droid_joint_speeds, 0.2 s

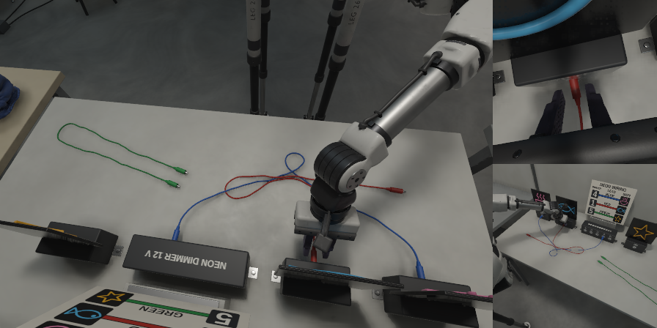R joints -57 103 109 104 -76 -52 125, 832 79 60, 45 1 -89, 2 -100 0, 29. Torso joints 633. Base. Camera 930 -28 626, -45 -12 -89, -15 99 -5

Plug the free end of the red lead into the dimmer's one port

[-0.30, 0.13, -0.17, 0.31, -0.07, -0.11, -0.36, 0.73, 0.000, 0.000, 0.000, 0.00]
